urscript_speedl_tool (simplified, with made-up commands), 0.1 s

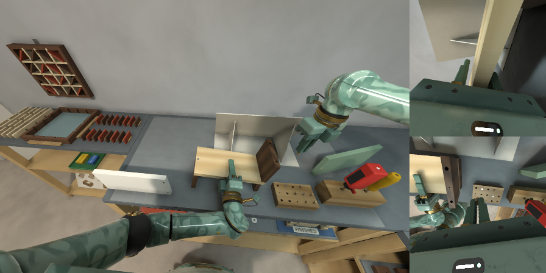R 323 375 310, -5 100 0, 97 5 24, 6. L 102 517 337, 5 -1 100, -16 99 1, 36. Base. Head 5 46. Camera 625, 0 72 70, 100 0 0

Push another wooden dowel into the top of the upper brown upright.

right: speedl(in_tool([0.116, -0.059, -0.001, 0.13, 0.08, -1.04]), a=5)
right: rq_move(255)
left: speedl(in_tool([0.000, 0.000, 0.000, 0.00, 0.00, 0.00]), a=5)
left: rq_move(172)
set_base([0.000, 0.000, 0.00])
set_head([0.00, 0.00])
